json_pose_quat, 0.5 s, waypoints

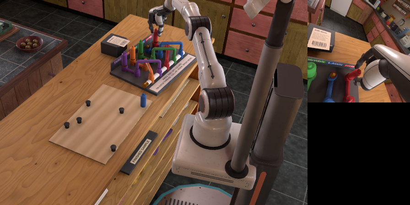R 470 -754 119, 0 0 -100, 71 -71 0, 15, tips 15 40 176, 30 90 178, 9 63 99, -14 59 88, -31 57 79. Base. Camera 84 1125 1234, 15 -74 -65, -97 -23 5
{"arm": {"position": [0.470, -0.754, 0.119], "rotation": [0.000, 0.924, 0.384, -0.002], "gripper": 0.015, "thumb": [0.015, 0.040, 0.176], "index": [0.030, 0.090, 0.178], "middle": [0.009, 0.063, 0.099], "ring": [-0.014, 0.059, 0.088], "little": [-0.031, 0.057, 0.079]}, "base": [0.000, 0.000, 0.000]}

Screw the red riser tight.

{"arm": {"gripper": 0.000, "thumb": [0.011, 0.058, 0.176], "index": [0.035, 0.072, 0.176], "middle": [0.009, 0.063, 0.098], "little": [-0.030, 0.057, 0.079]}}
